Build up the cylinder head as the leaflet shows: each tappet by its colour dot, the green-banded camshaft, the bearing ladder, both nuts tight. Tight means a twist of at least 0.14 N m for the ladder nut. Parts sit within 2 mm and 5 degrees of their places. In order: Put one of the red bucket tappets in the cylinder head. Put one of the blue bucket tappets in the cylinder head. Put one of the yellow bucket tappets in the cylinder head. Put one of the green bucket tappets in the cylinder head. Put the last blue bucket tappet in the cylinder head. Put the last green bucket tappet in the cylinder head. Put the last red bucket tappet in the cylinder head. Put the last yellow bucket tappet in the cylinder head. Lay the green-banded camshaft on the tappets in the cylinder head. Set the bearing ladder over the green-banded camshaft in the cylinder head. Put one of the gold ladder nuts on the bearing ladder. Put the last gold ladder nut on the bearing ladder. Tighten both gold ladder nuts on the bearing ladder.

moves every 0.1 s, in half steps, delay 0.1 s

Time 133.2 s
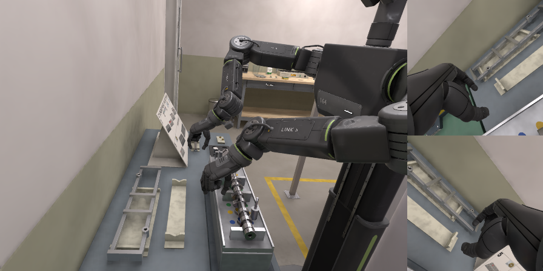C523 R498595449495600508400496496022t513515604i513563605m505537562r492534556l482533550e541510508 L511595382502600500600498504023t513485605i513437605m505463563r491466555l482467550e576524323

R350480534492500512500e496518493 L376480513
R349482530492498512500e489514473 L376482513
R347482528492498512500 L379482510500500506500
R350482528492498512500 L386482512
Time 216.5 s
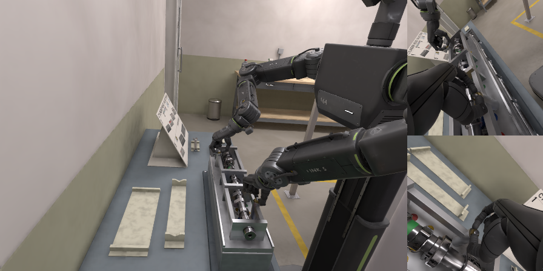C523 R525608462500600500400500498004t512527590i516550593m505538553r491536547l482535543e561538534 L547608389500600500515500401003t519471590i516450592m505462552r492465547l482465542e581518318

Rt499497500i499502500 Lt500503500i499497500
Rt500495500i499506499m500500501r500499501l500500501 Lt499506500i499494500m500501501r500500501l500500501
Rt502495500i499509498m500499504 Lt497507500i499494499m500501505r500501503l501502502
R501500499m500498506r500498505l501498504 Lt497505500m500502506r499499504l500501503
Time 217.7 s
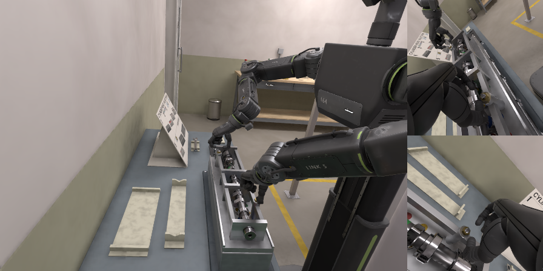C523 R525604465500600500400500498014t514521590i514558591m505536562r491534554l482533549e563536536 L544604389500600500515500401014t515479591i514442592m505464562r492466555l482468549e583519317

hold
Rr500500501
hold
R503498500
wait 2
R501498501
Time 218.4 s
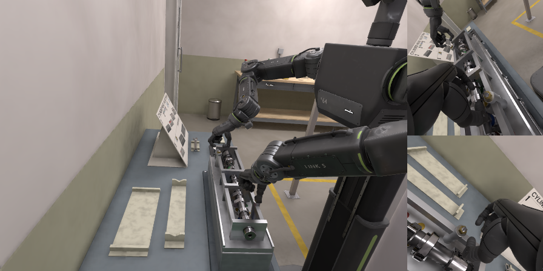C523 R525604466500600500400500498014t514521590i514558591m505536562r491534555l482533550e564535537 L544604389500600500515500401014t515479591i514442592m505464562r492466555l482468550e583519317

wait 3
L504500499500490500500e506508497
L507502499500478500500e513508491
L510504496500458500500e522510485
L513506496500442500500e532518479
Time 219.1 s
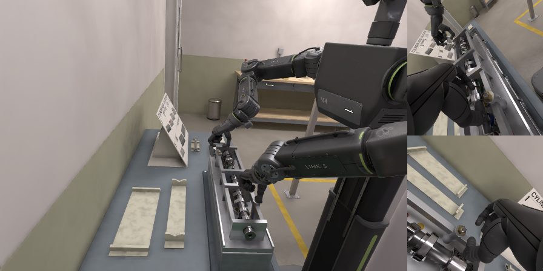C523 R524604466500600500400500498014t514521590i514558591m505536562r491534555l482533550e564535537 L544604389501600500520500402014t514479591i514442592m505464562r492466555l482468550e584520316

L517506498501432501500
L516506499501428501500
L513506496500430503500
L509506495500436503500
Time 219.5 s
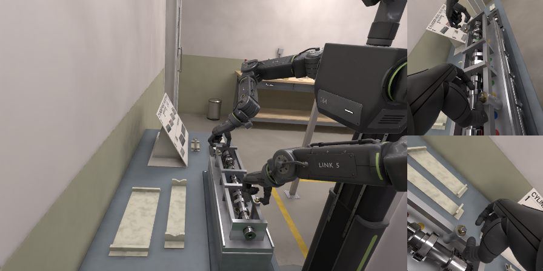C523 R525604466500600500400500498014t514521590i514558591m505536562r491534555l482533550e564535537 L546605388501600500553499415014t514479591i514442592m505464562r492466555l482468550e591525312

L504510496500454503500
L504514499
L503512500
hold
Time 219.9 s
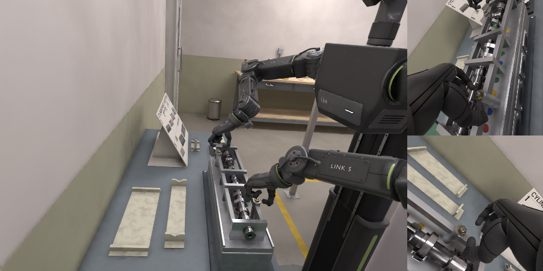C523 R525604466500600500400500498014t514521590i514558591m505536562r491534555l482533550e564535537 L547607388500600500576500435014t514479591i514442592m505464562r492466555l482468550e597534311

L503502500
hold
hold
Lt500495500i501505500
hold
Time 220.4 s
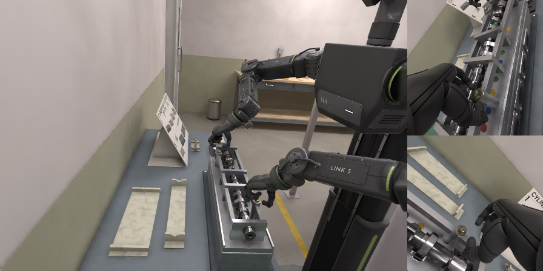C523 R525604466500600500400500498014t514521590i514558591m505536562r491534555l482533550e564535537 L547608388500600500576500435014t514479591i514442592m505464562r492466555l482468550e597535311

Li501505500
Li499500500
Lt500499500i500499500
Lt500499500i500499500
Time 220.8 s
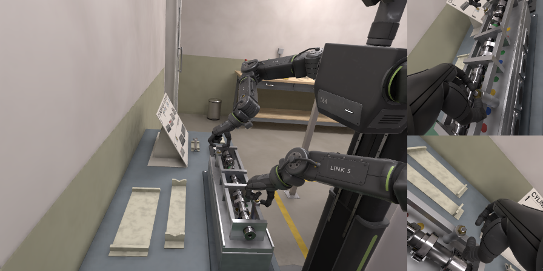C523 R524604466500600500400500498014t514521590i514558591m505536562r491534555l482533550e564535537 L547608388500600500576500435007t515474591i514445592m505464562r492466555l482468550e597535311

Lt500498500
Lt500497500
hold
Lt500498500
hold
Lt500498500
hold
Lt500498500
Lt500498500
Lt500498500
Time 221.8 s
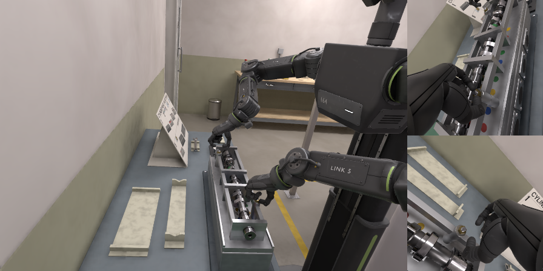C523 R524604466500600500400500498014t514521590i514558591m505536562r491534555l482533550e564535537 L547608388500600500576500435003t515469591i515445592m505464562r492466555l482468550e597535311

Lt500498500
Lt501494496i501509496m500500499r500500499l500499499
Lt502486489i503517490m500500497r500500498l501500498
Lt504480484i505522485
Lm500500497r500500498l501500498
Lt503479485i504522486m500500497r500500498l500500498
Lr500500498
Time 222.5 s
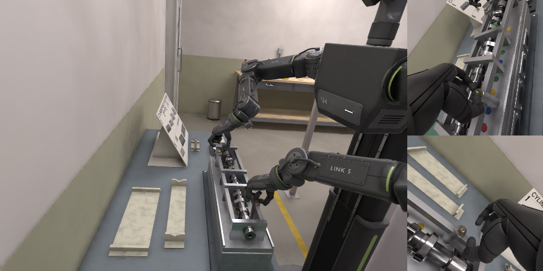C523 R524604466500600500400500498014t514521590i514558591m505536562r491534555l482533550e564535537 L547608388500600500576500435000t515468590i515447591m505464559r492466553l483467548e597535311

Li505522485m500500497r500500498l500500498
Lt504479484r500500498
hold
L503500500500502500500m500500498r500500498l500499498
L503500500500518500500
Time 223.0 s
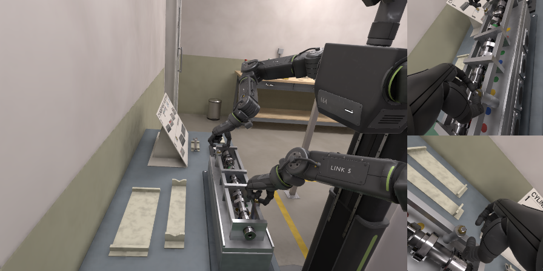C523 R524604466500600500400500498014t514521590i514558591m505536562r491534555l482533550e564535537 L547608388500600500576500435000t514468590i515447592m505464555r492466550l482467546e597535311

L503500500500538500500
L504500502500552500500m500499499r500499498l500499499e461448508
L504500502500558500500
L506500503500560500500e445434520
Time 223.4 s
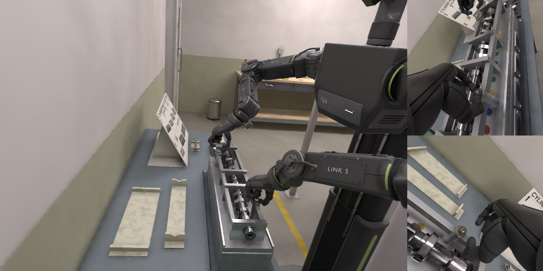C523 R524604466500600500400500498014t514521590i514558591m505536562r491534555l482533550e564535537 L547608388500600500564500423000t516467590i515446592m505463554r492466549l482466544e594530311

L504500502500560500500e454458523
L504500502499560501500r499499499l500499499e471484516
L506500503499558501500
L508500503501542501500
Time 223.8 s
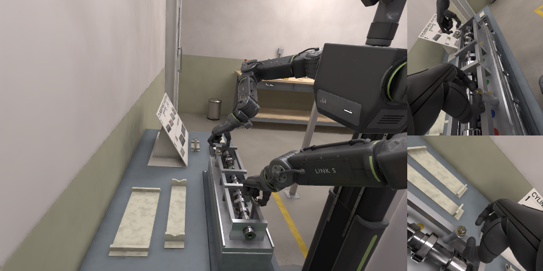C523 R524604466500600500400500498014t514521590i514558591m505536562r491534555l482533550e564535537 L546608388500600500534500406000t517468590i515446592m505463553r492465547l482465543e587522314

hold
L511500503501510499500
hold
hold
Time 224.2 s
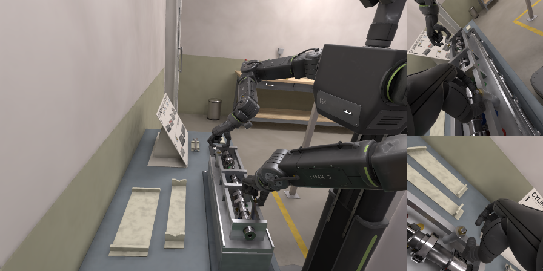C523 R524604466500600500400500498014t514521590i514558591m505536562r491534555l482533550e564535538 L546608388500600501517501401000t518467590i514446592m505463553r491465547l482465542e586524315

hold
Lt500489493i503513493
Lt500501500i500501500
Li500499500
Lt500502500i499498500
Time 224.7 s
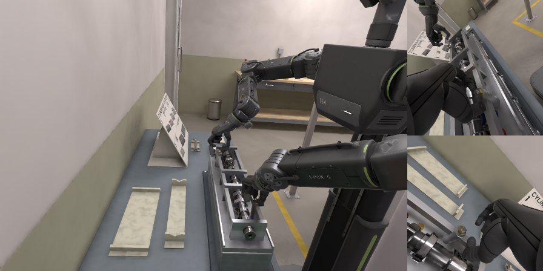C523 R524604466500600500400500498014t514521590i514558591m505536562r491534555l482533550e564535538 L546608388500600501516501401001t517468590i515446592m505463553r491465547l482465542e586524315

Lt501502500i500498500
Lt500503500i499497500
Lt499509500i500495499m500501503r500500501l500501503
Lt498509500i500497499m500500505r500501505
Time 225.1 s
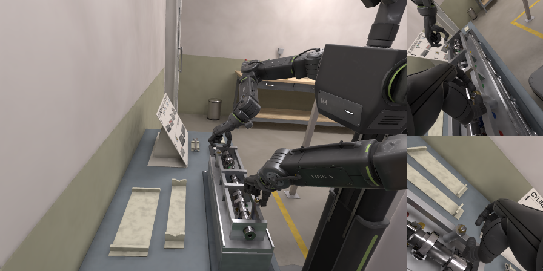C523 R525604466500600500400500498014t514521590i514558591m505536562r491534555l482533550e564535537 L547608388500600500515500401005t518470590i514444593m505463553r491465547l482465542e586524315

Lt497507500i500500499m500500505r500501504l501502505
Lm500500505r500502504l500501502
L500494500m500500504r500501504l501502503
L497484500m500500504r500500504
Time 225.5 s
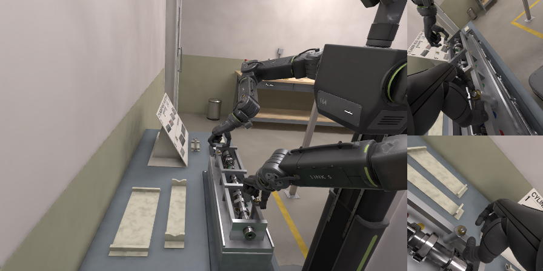C523 R524604466500600500400500498014t514521590i514558591m505536562r491534555l482533550e564535537 L547608388500600501515500401014t515479590i514441592m505463559r491466551l482467547e586524315

L490478498m500500502l501500503
L483476496l500500501
L483482496r500500501l500500501
L489488499l500500501
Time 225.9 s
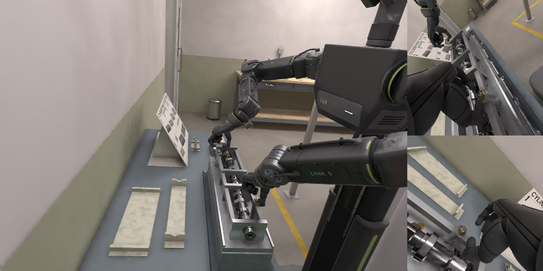C523 R524604466500600500400500498014t514521590i514558591m505536562r491534555l482533550e564535537 L545605388500600500515500401014t514479590i514442592m505463562r491466555l482467549e586523315

hold
L500498500
hold
hold
hold
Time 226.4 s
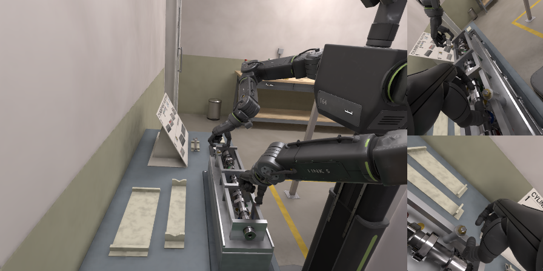C523 R524604466500600500400500498014t514521590i514558591m505536562r491534555l482533550e564535537 L544604388500600501515500401014t514479590i514442592m505463562r492466555l482467550e586523315

hold
hold
L503500500
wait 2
R501468504t499494500i499506500 L502468496t499506500i499495500
R499438511t497489501i498512500e506464516 L503436486t498511501i499489500e520466487
R494412535t499487503i499513503 L508412458t498514503i498487503e547456468
R492408559i499509503 L513408428e568462459
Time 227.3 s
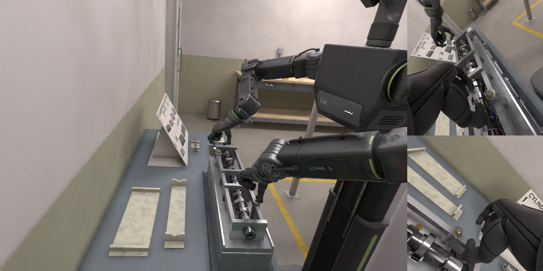C523 R524600467500600500400500498021t513516591i514563591m505536562r491534555l482533550e565533539 L543600387500600501515500401021t514484591i514437592m505463562r492466555l482467550e587521314

R490422569 L517422417e576474458
R491442562 L513442426i500499500
R494464541 L509466451
hold
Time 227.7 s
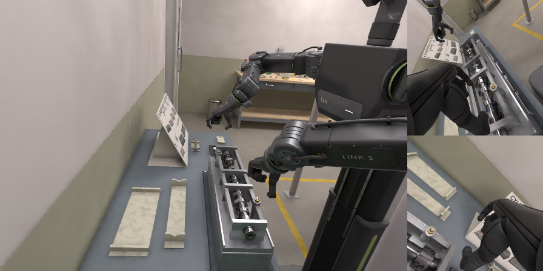C523 R523586477500600500400500498034t513507593i513572594m505536562r491534555l482533550e573524547 L545586375500600501515501401036t512494593i512428594m505463562r492466555l482467550e600515307

hold
hold
R501500501
hold
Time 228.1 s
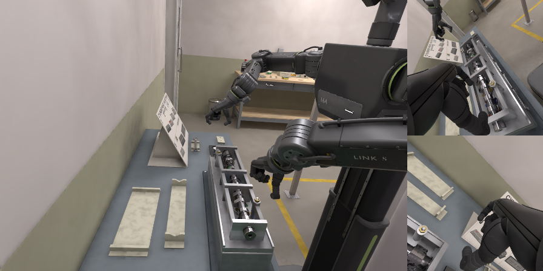C523 R522584480500600500400500498034t513507593i513572594m505536562r491534555l482533550e576523548 L545584372500600501515501401036t512494593i512428594m505463562r492466555l482467550e602515306

hold
hold
hold
hold
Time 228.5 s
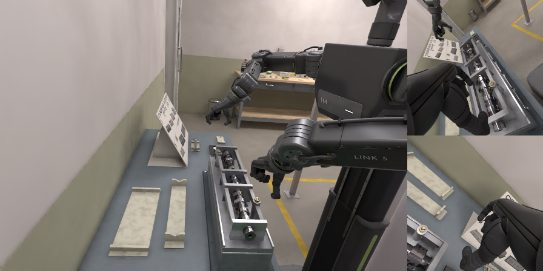C523 R522584480500600500400500498034t513507593i513572594m505536562r491534555l482533550e576523548 L546584372500600500515500401036t512494593i512428594m505463562r492466555l482467550e602515306

hold
hold
hold
hold
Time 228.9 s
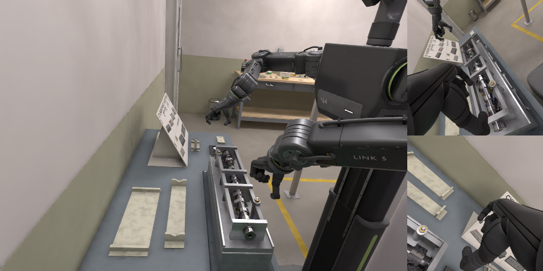C523 R522584480500600500400500498034t513507593i513572594m505536562r491534555l482533550e576523548 L545584372500600500515500401036t512494593i512428594m505463562r492466555l482467550e602515306

hold
hold
hold
hold
